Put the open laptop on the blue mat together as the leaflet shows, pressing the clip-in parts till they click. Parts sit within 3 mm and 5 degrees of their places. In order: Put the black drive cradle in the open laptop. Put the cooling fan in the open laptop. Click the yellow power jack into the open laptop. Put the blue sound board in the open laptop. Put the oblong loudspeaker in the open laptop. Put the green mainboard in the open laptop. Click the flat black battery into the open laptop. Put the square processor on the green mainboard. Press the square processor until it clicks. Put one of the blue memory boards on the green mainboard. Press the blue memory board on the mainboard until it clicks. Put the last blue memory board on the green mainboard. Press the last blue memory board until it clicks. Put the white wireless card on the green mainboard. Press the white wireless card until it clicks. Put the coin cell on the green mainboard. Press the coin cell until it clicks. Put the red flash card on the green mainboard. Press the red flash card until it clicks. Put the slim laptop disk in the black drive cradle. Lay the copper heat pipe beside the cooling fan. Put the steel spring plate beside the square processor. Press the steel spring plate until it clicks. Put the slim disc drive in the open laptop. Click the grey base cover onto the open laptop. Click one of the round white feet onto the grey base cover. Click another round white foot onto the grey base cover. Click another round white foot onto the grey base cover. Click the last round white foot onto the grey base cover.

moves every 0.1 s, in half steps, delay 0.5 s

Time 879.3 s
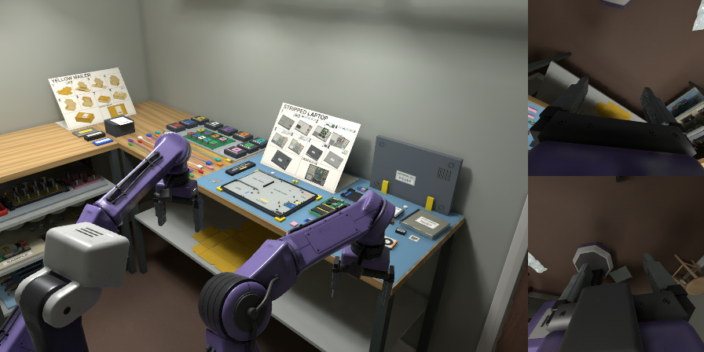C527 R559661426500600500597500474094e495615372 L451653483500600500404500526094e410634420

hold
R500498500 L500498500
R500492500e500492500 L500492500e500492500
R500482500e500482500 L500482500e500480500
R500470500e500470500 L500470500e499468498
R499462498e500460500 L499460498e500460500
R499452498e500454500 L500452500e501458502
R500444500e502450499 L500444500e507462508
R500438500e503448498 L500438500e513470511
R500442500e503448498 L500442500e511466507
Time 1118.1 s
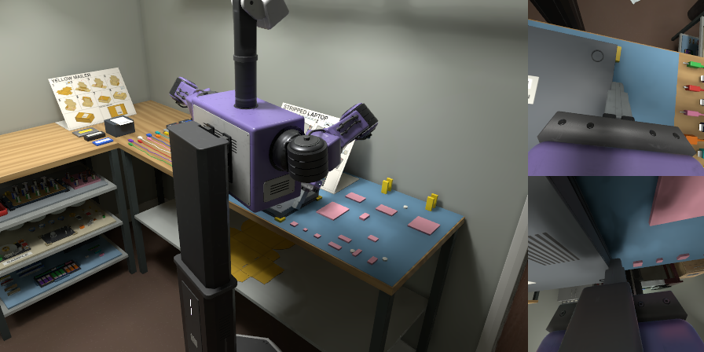C527 R536701588459582460572501430000e576602549 L472701649458582462429497570000e427609654

R486500513 L510510483
R487494511 L510504483
hold
R487492511 L511502481
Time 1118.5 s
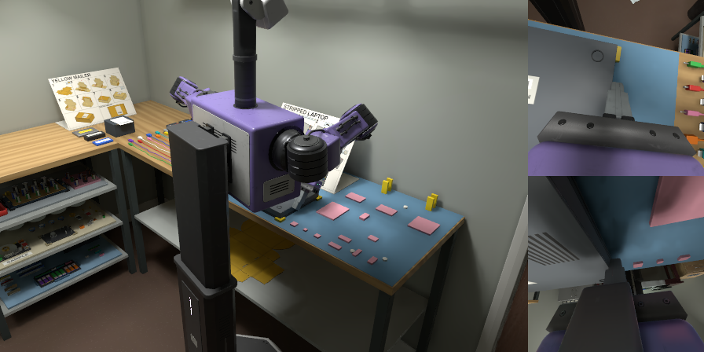C527 R536702588459582460571502430000e576602549 L472701649458582462429497570000e428609654

hold
hold
L512502484
hold
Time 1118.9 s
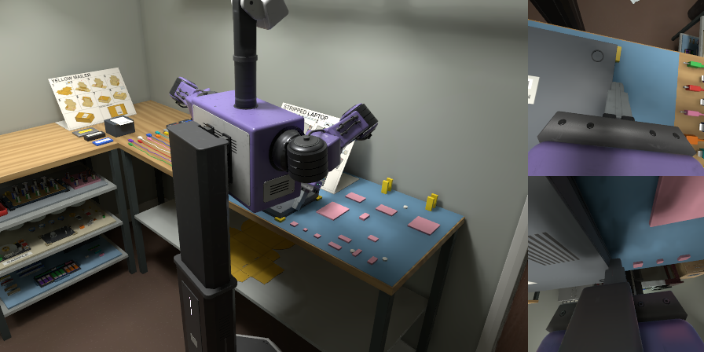C527 R536702588459582460571501430000e576602549 L472701649459582462429497570000e427609654

R491492508 L507502488
R495490504 L502500492
R501490498 L497500498
R506490494e518492485 L491500504
R509484492e518490485 L487492506
R510480490e517490487 L489482507
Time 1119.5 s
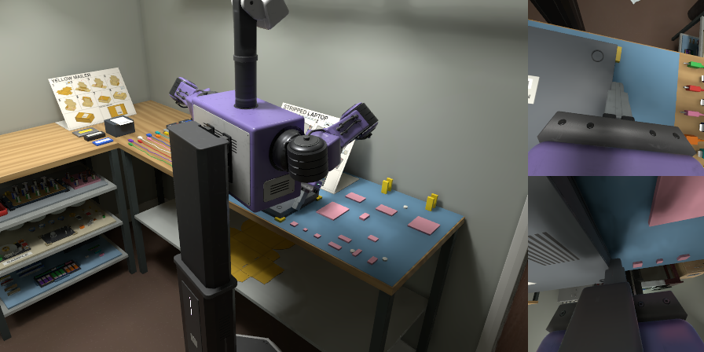C527 R536702588460582460571501430000e576602549 L472701649458582462429497570000e427609654

R509466492 L492466507
R507452492 L494452506
R505448496 L495448504
R502454497 L497452501
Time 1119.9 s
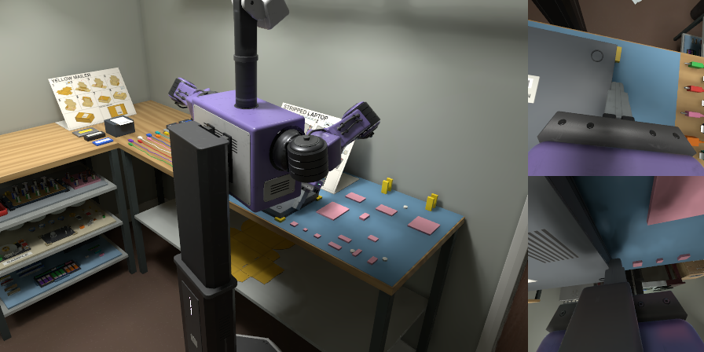C527 R536700587458583462570503429000e578600547 L471701649460583460428499570000e425609653

R501470498 L500470500
hold
hold
hold
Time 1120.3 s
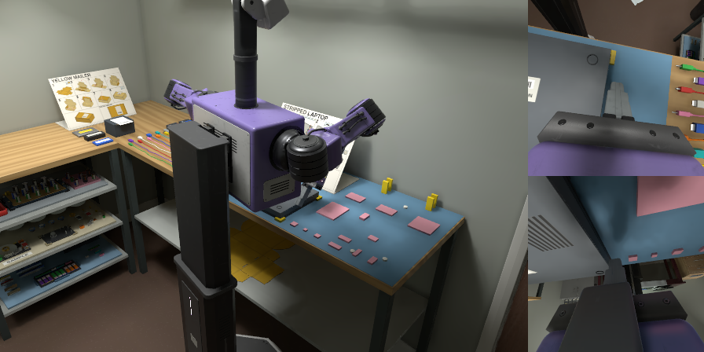C527 R538694586458583463570504429000e581594544 L470695651461583460428500569000e419611649

hold
hold
hold
L501500498
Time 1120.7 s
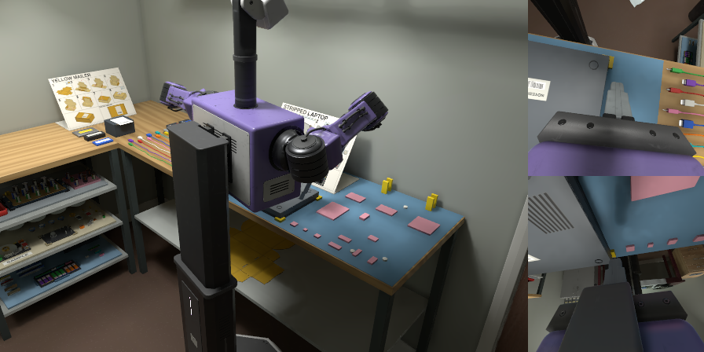C527 R538689586458583463570504429000e581592543 L469690651461583460428500570000e418611648

hold
hold
L499500497
hold
